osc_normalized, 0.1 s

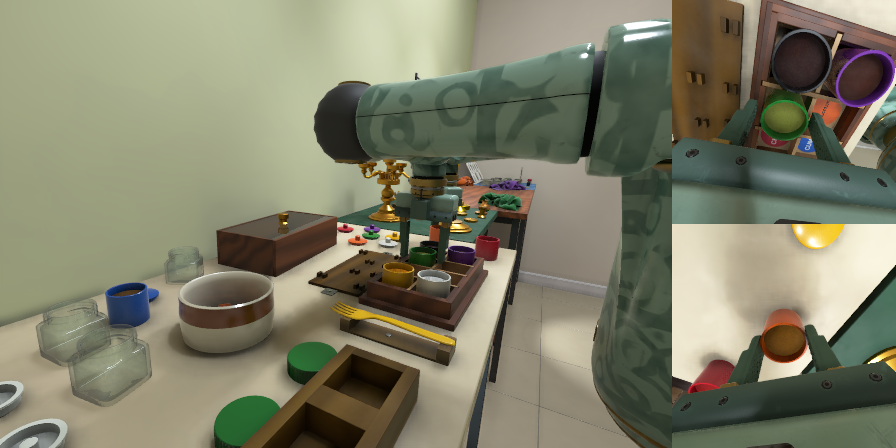R 560 -265 45, 0 0 -100, 85 -53 0, 51. L 452 1 56, -1 0 -100, -97 -23 1, 65. Base. Camera 104 594 265, 69 -69 -22, -70 -71 3

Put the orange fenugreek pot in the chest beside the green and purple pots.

[0.004, 0.000, 0.012, 0.000, 0.000, 0.000, 0.25, -0.003, -0.003, 0.008, 0.000, 0.000, 0.000, -0.18, 0.000, 0.000, 0.000]
